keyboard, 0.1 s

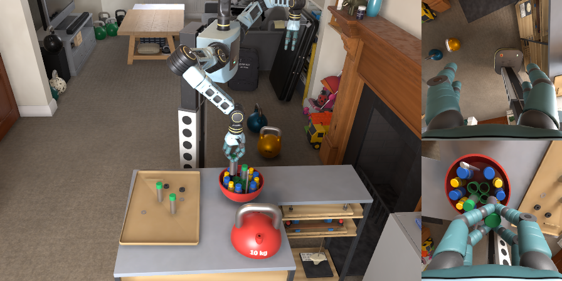R 118 941 1270, -1 100 0, -96 -1 -28, 0, tips 19 -2 128, 19 10 130, -19 6 129, -19 -6 129. L 453 652 1934, 0 100 0, -30 0 -96, 112, tips 19 66 131, 19 -66 131, -19 -66 131, -19 66 131. Base. Camera 1158, 1 56 83, 100 -2 0

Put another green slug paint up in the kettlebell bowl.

R> d1 f11
